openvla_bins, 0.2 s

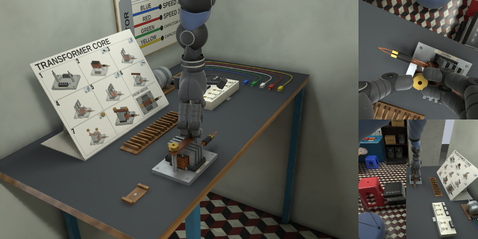R 42 30 1004, 4 89 45, -26 45 -86, 13, tips 0 -19 158, 15 16 160, -15 17 160. Camera 1390, -5 -89 -46

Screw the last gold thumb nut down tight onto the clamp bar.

129 128 127 131 193 162 0 128 128 128 128 128 128 128 128 128
